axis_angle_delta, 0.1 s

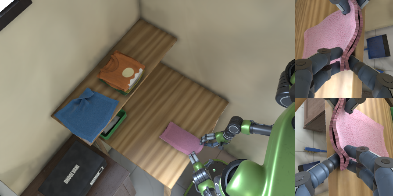R 289 -74 823, 65 53 -55, 65 0 76, 1, tips 0 -10 147, 12 8 148, -12 7 148. L 294 22 825, 65 -53 -55, -64 0 -76, 1, tips 0 9 147, 12 -10 148, -12 -8 147. Base. Camera 188 499 2493, 29 -34 -90, -81 -58 -4

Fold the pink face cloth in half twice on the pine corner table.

right position: 0.6 0.0 0.8; rotation: 0.21 0.98 0.01 1.0; gripper: 0.0; thumb: 0.0 1.7 -0.8; index: 0.0 -1.3 -0.6; middle: 0.0 -1.3 -0.6
left position: 0.6 0.0 0.7; rotation: 0.21 0.98 -0.01 1.1; gripper: 0.0; thumb: 0.0 -1.3 -0.6; index: 0.0 1.1 -0.4; middle: 0.0 0.9 -0.4
base: 0.0 0.0 0.0
